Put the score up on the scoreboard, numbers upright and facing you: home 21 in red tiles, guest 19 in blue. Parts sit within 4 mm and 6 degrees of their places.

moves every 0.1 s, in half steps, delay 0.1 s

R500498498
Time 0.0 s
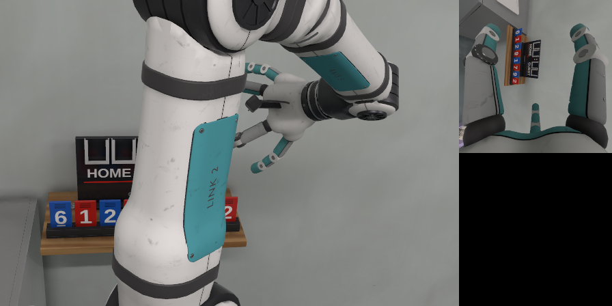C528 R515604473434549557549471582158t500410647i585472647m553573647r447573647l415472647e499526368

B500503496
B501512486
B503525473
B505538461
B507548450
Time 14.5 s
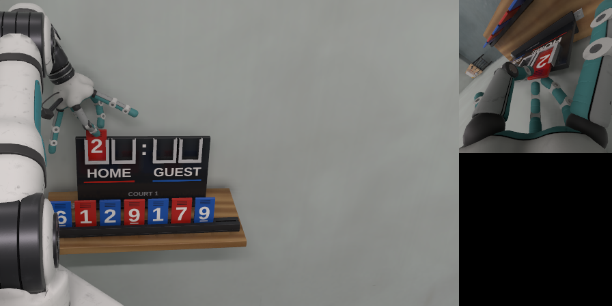C528 R432664574544589512481496598020t500482647i610464632m511515647r490514646l392465633e425580471

R503466436
R504500415
R502532410499502503500
R497552419
R494568434
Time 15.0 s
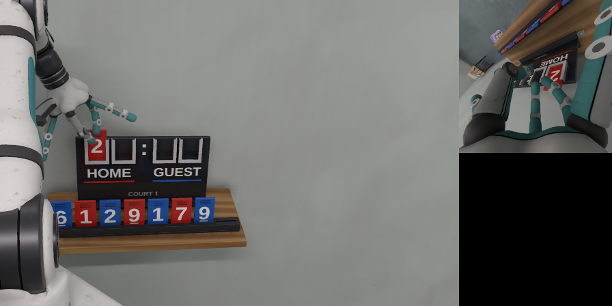C528 R433663555543589512481496598020t500482647i613463629m511514647r490514646l387463629e427561460

R490580449
R486584462499500503500
R485584470
R487570475
R491550482
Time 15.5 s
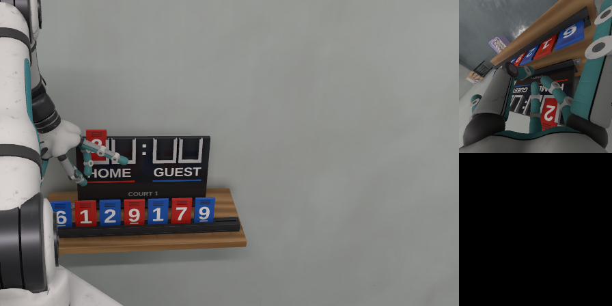C528 R430685545543590511482496598020t500482647i613463629m511514647r490514646l387463629e424563461

R496526488
hold
hold
hold
hold
hold
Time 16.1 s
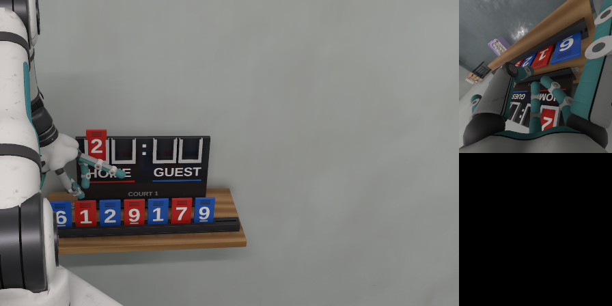C528 R429691543542590512482496598020t500482647i613463629m511514647r490514646l387463629e423566462

hold
R499496498
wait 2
R501498497
hold
R504502498
R504516500501502502500
R506530499t500503500m498497500r501498500
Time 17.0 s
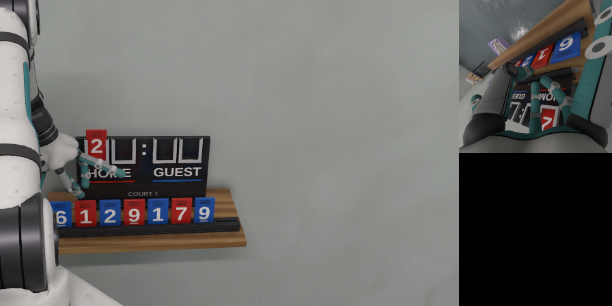C528 R429691543542590512482496598020t500482647i613463629m511514647r490514646l387463629e423567463

R509538500t500505500m496496500r503496500
R509536500502500499500t500505500m496495500
R508528498t500505500m496495499r503496500
R505516497t500505500m496495499r503496500
Rt500505500m496495500r503496500
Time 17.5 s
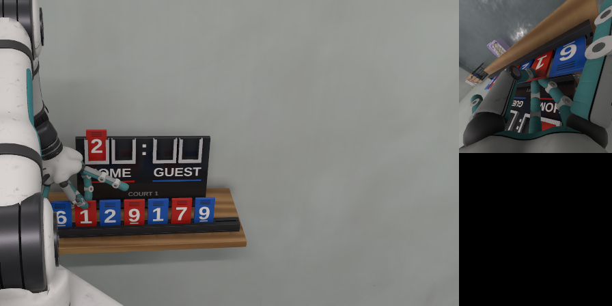C528 R431700544542590512482496598008t500489647i613463629m507509647r492510647l387463629e423572466

Rt500500499m499499500r504496500
Rt500508495i499501501m495494495r505494496l501500501
R501500497t500517489i494502505m491487489r509488490l504502504
Rt500524483m486482484r513483484l506502505
Ri494502505l507502506
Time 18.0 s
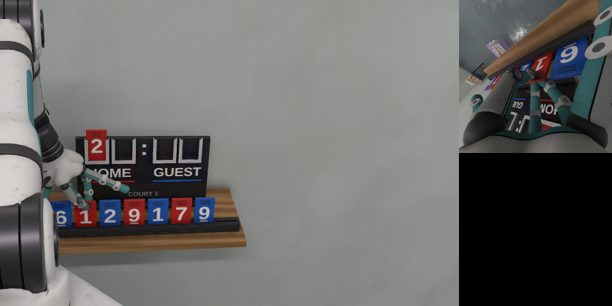C528 R431701544542590512482495598003t500491646i609464632m506507647r494508647l389464631e423572466

R499482498t500523484i494502505m487482485r513483485l506502505
R499462498i494502505l506502505
R501436497i494502504l506502505
R501414497i494502504
R505400502i494502504
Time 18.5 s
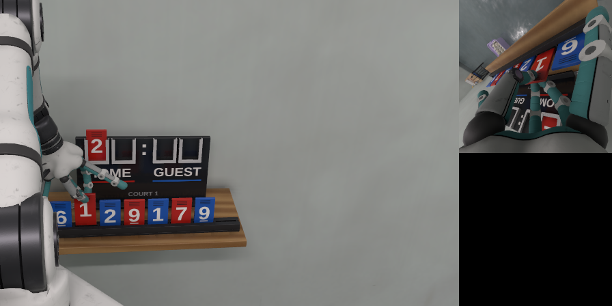C528 R431691544542590512482495598002t500492646i600467639m506507647r494508646l399467639e424565462

R510396506i493502504
R521400519i494502504
R531408531
R544418543i497501502m486482484
R551426553i499501500
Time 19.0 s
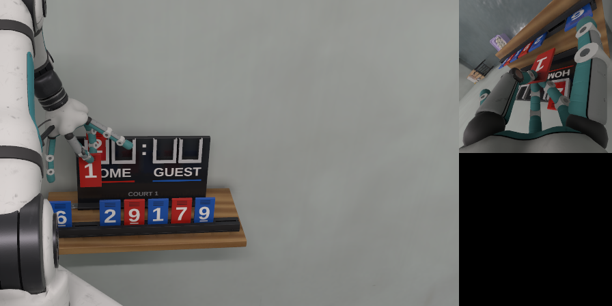C528 R435668548542590512482495598002t500492646i593469644m506507647r494508646l400468640e428557457

R554432558
R551438562
R540450571i498501501
R524466580
R510484569
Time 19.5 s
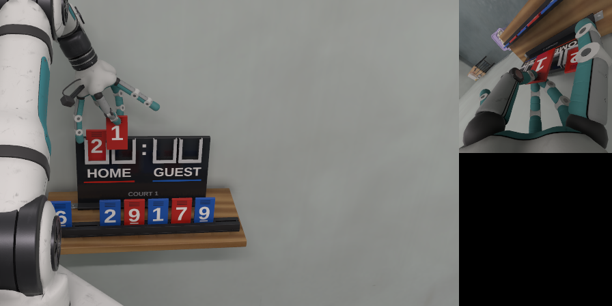C528 R448651565542590512482496598002t500492646i591471644m505507647r494508646l400468640e434562462

R499496552
R498498528
R499498507
hold
hold
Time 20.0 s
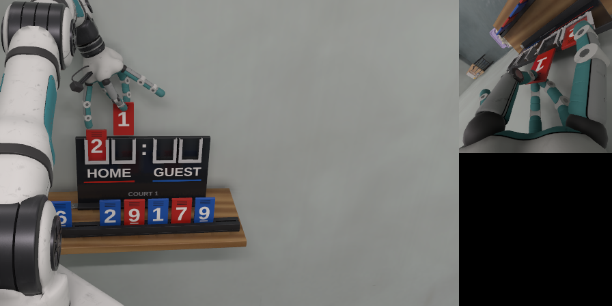C528 R449650578542590511483496598002t500492646i590471645m505507647r494508646l400468640e434575470

R501500497
R501506497498498501500
R501514497
R501522497r513484486
R500538496
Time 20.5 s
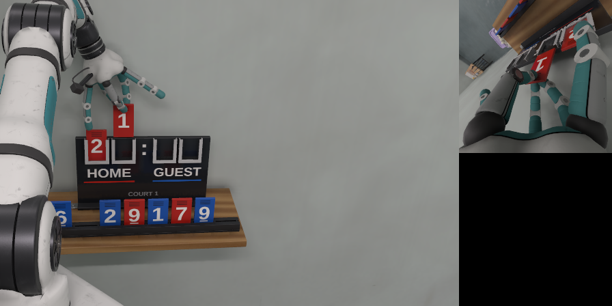C528 R449652578542590511482496598002t500492646i590471645m505507647r494508646l400468640e434576470

R502552495
R500560496
R500556496t500517488m489486488r510488490
R500540496t500506497m496495497r503496497
R501518497t500499500m500501500r500501500
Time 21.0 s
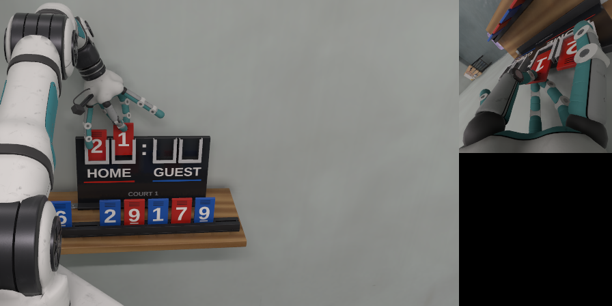C528 R449666578542590511482497598002t500492646i590471645m505507647r494508646l400468640e434581473

R501506497
Rt500500499m500500499r500500499
Rt500500499m500500499r500500499
R500496496t500498499m501502499r499502499
Rt500493500i508497496m504505500r497504500l496499497
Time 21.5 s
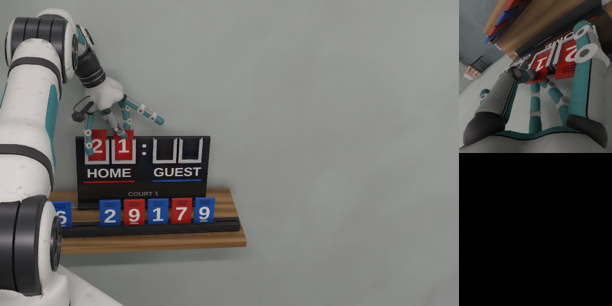C528 R449668578542590511482496598007t500489646i590471645m507509647r492510647l400468640e433582473

Rt500492500i513496492r497504500l493498495
Rt500495500i513496492l493498495
Rt500499500i512496491l493498494
R503486496t500500501i511496491l495498495
R502466495i509497493l494498494
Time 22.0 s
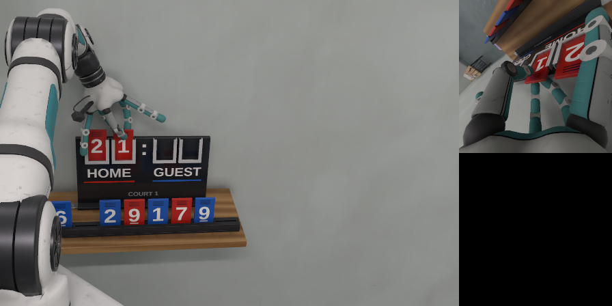C528 R449668578542590511482496598020t500482646i605466635m510514647r489514646l393465635e434582473

R507450483l493498493
R513444464
R526464440l493498494
R536496419499502498500l496498496
R543528416l496498496
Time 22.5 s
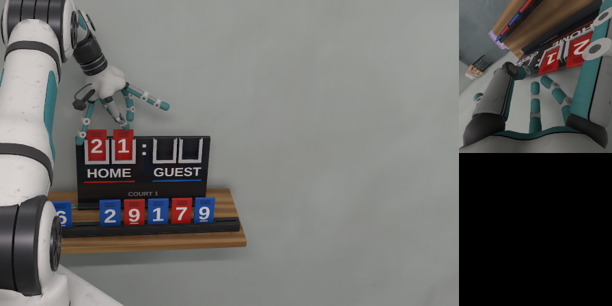C528 R453659569542590512482496598020t500482647i613464630m511514647r489514646l389464631e436565464

R543548425502500499500
R545566442502500499500i500500499
R544578458
R542584472499500498500l499500499
R541586479
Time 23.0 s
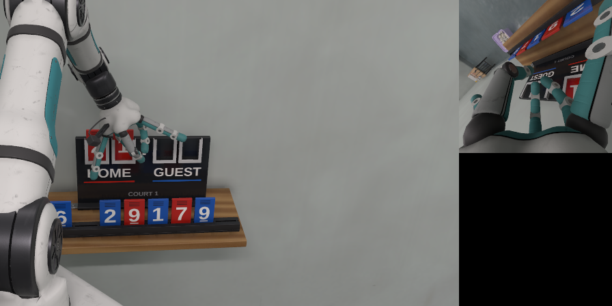C528 R464675554543589512482496598020t500482647i612464630m511514647r489514646l388463630e441562462

R535574485i500500501
R527554487502500499500
R515530490i500500501
hold
R501500497
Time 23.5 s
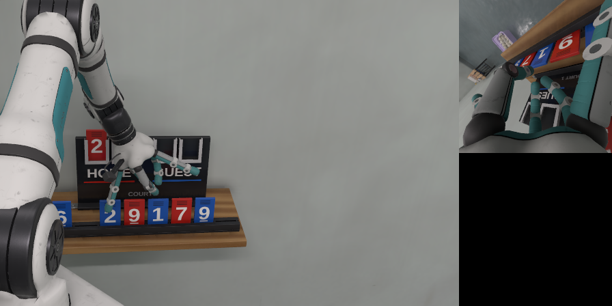C528 R471690551544589512482496598020t500482647i613464629m511514647r489514646l389464631e443567466

Ri501499499
hold
R503506496
R504520500t500501500i501500499m499499500
R507532501500502500500t500504500m497496500r502497500
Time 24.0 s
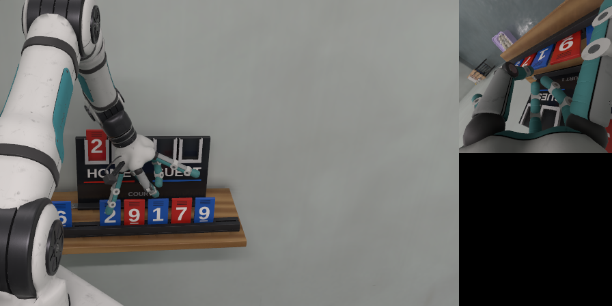C528 R472693551544589512482496598020t500482647i613463629m510514647r489514646l389464631e444569467

R509538500t500506500m497495500r503496500
R509534500t500506500m496495500r503496500
R508524498t500506500m496495500r503496500
R505510497t500506500m496495500r503496500
R501502497m496494502r504496500
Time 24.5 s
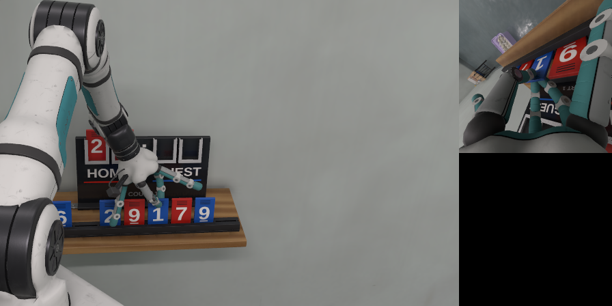C528 R474700552544589512483496598007t500489647i611464631m507509648r492510647l389464631e444574470

Rt500503498m498496497r502498498
Rt500512492i499500500m492489490r507491493l501500500
Rt500520485i497501503m487482482r511485487l503501503
R501486497t500524482i494502505m485479481r513482485l506502505
R501466497t500523483i494502505r512483486l506502505
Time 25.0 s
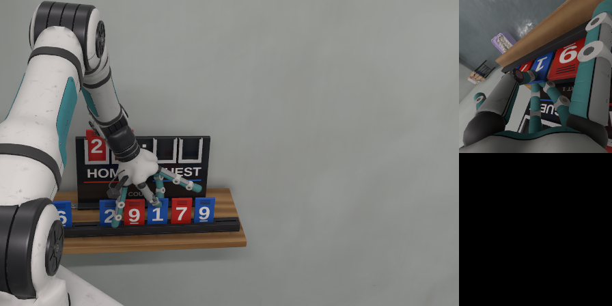C528 R474701552544589512483496598003t500492646i608465634m506508648r494508646l392465634e444574470

R501436497i494502504l506502504
R502410499t500522484i495502504l505502504
R503396505i496501503l504501503
R503392514i495502503m485479482l505502503
R505394527i499500501l501500501
